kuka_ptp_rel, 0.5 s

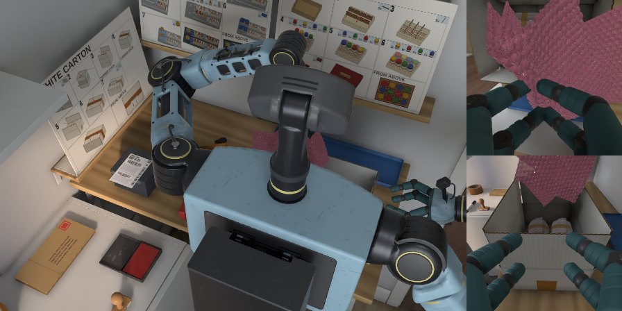R joints -20 46 19 123 119 -86 18, 323 -192 1080, -3 94 -35, 100 3 0, 43, tips 19 -30 131, 19 30 131, -19 30 131, -19 -30 131. L joints 86 37 -59 122 100 -103 -2, 360 61 1195, 6 -22 -97, -2 97 -22, 3, tips 19 0 126, 19 -19 129, -19 -5 131, -19 4 131. Torso joints 787. Base. Camera -452 -137 1993, 61 29 -74, 42 -91 -1

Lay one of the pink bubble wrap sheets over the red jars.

R: PTP_REL {A1 0.33, A2 -0.01, A3 -0.47, A4 -0.14, A5 -0.24, A6 0.13, A7 0.06}
R: GRIP(43.5)
L: PTP_REL {A1 4.08, A2 -9.74, A3 -21.32, A4 -3.43, A5 -6.00, A6 9.84, A7 4.76}
L: GRIP(0.0)
SET_torso({t1 0.9})
